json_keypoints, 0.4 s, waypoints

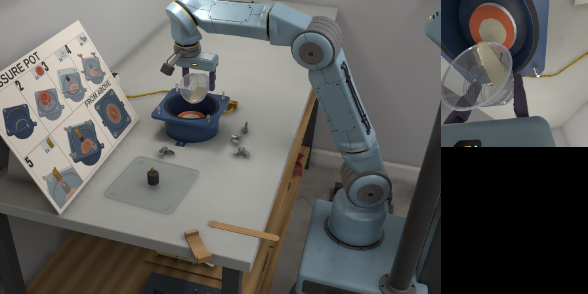R 556 -16 111, 0 -10 -99, 100 -1 0, 60. Camera 132 1173 732, 22 -81 -55, -96 -29 3
{"arm": {"points": [555.9, -3.5, 230.0, 516.3, -15.5, 110.5, 596.1, -16.4, 110.8]}}

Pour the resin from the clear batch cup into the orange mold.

{"arm": {"points": [555.9, -29.9, 236.0, 517.7, -20.3, 116.3, 594.6, -21.3, 116.4]}}
